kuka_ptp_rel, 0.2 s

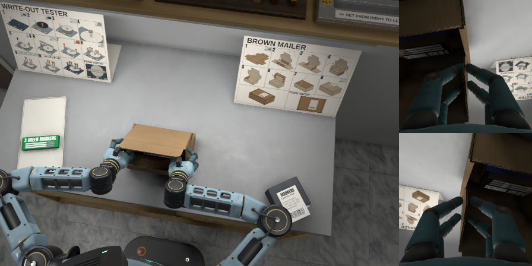R joints 88 41 -90 131 -140 88 167, 493 -85 959, 74 3 -67, -17 98 -15, 10, tips 19 -11 130, 19 15 131, -19 9 130, -19 -16 132. L joints 92 53 -95 135 -140 80 168, 497 135 956, 74 -4 -67, 13 99 9, 0, tips 19 6 130, 19 -9 131, -19 -5 131, -19 9 131. Torso joints 630. Base. Camera 169 -214 2165, 33 7 -94, 17 -98 -2

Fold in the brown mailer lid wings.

R: PTP_REL {A1 1.48, A2 -0.32, A3 2.82, A4 1.36, A5 5.68, A6 3.25, A7 -0.12}
R: GRIP(28.6)
R: SET_thumb({thumb_x 0.0, thumb_y -1.0, thumb_z 0.8})
R: SET_index({index_x 0.0, index_y -1.9, index_z -0.1})
R: SET_ring({ring_x 0.0, ring_y 0.8, ring_z -0.2})
L: SET_thumb({thumb_x 0.0, thumb_y 1.1, thumb_z 1.0})
L: SET_index({index_x 0.0, index_y -1.1, index_z 1.0})
L: SET_middle({middle_x 0.0, middle_y -1.4, middle_z 1.1})
L: SET_ring({ring_x 0.0, ring_y 1.9, ring_z 0.9})
